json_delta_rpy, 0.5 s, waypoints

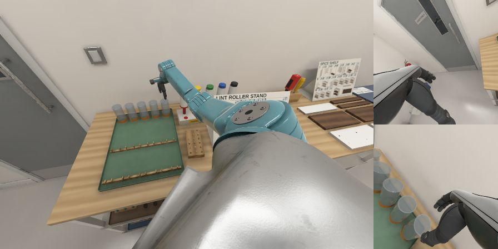R 575 -581 181, -1 1 -100, 83 -55 -1, 68, tips 15 5 124, 21 88 126, 4 89 125. L 458 334 529, 0 0 -100, -100 0 0, 96, tips 15 12 123, 21 -106 124, 4 -106 125. Base. Head -58 46. Camera 78 -69 618, 37 -59 -72, -85 -53 0

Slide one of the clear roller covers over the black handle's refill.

{"right": {"position": {"x": -0.6, "y": 0.8, "z": -59.9}, "rotation": {"roll": -0.5, "pitch": -0.4, "yaw": 0.3}, "grip": 0.72, "thumb": {"thumb_x": 0.1, "thumb_y": -0.4, "thumb_z": 0.0}, "index": {"index_x": -0.1, "index_y": 0.2, "index_z": 0.0}, "middle": {"middle_x": 0.0, "middle_y": 0.2, "middle_z": 0.0}}, "left": {"position": {"x": 0.1, "y": 0.3, "z": -0.1}}}
